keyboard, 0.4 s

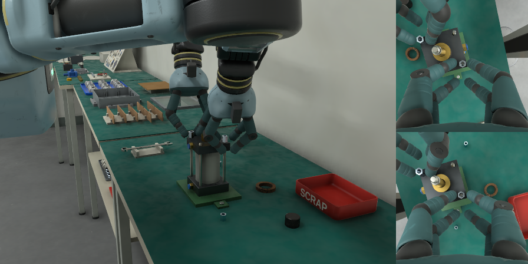R 55 237 710, -4 91 42, 99 0 10, 15, tips 18 -16 131, 19 15 130, -19 11 129, -19 -11 129. L -17 235 778, 4 93 -37, -100 0 -10, 15, tips 18 15 130, 19 -16 131, -19 -11 129, -19 12 129. Base. Camera 359, 0 29 96, 100 1 0

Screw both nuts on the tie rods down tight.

R> d1 r1 w1 q7 z3 thumb 0 -1 0 index 0 1 0 middle 0 4 1 ring 0 -3 1 L> a2 q7 z4 thumb 0 1 1 index 0 -1 0 middle 0 -3 1 ring 0 3 1
